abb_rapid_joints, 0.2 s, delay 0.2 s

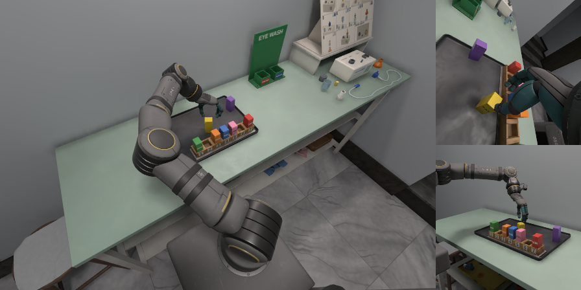R joints -33 68 -75 73 26 79 88, 515 -153 103, 0 -1 -100, -47 -88 1, 42, tips 12 12 105, 18 66 105, 3 66 105. Torso joints 503. Base. Camera 4 121 666, 51 -31 -80, -52 -86 0
MoveAbsJ [-32.7,67.8,-74.6,73.4,26.5,78.9,88.3], vmax, fine, tool0;
g_MoveTo 41.7;
Set_thumb [12.4,12.1,104.5];
Set_index [17.8,66.2,105.5];
Set_middle [3.2,66.5,105.3];
Set_torso [502.6];
Set_base [0.0,0.0,0.0];

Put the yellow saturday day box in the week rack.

MoveAbsJ [-31.6,68.6,-73.9,70.7,27.0,81.5,90.3], vmax, fine, tool0;
g_MoveTo 41.8;
Set_thumb [12.5,11.9,104.5];
Set_index [17.8,65.9,105.5];
Set_base [-0.1,-0.1,0.0];
